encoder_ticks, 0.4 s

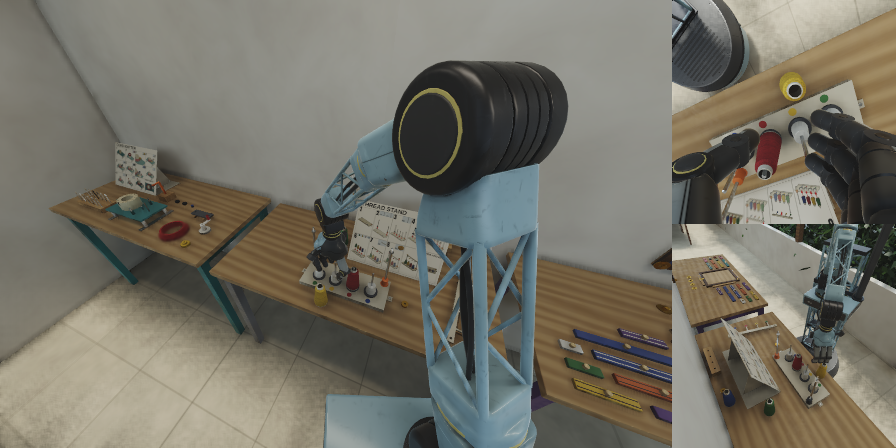R joints -21 21 6 117 -3 41 -15, 565 239 162, 1 0 -100, 73 69 1, 58, tips 0 -42 176, 30 39 178, 0 40 178, -30 39 178. Torso joints 487. Base. Camera 25 206 827, 77 3 -64, 3 -100 0
1813,2289,2111,3385,2013,2516,1875,58,0,-42,176,30,39,178,0,40,178,-30,39,178,487,0,0,2048

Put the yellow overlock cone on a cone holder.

1819,2324,2189,3388,1960,2487,1666,59,0,-42,176,30,39,178,0,40,178,-30,39,178,487,0,0,2048
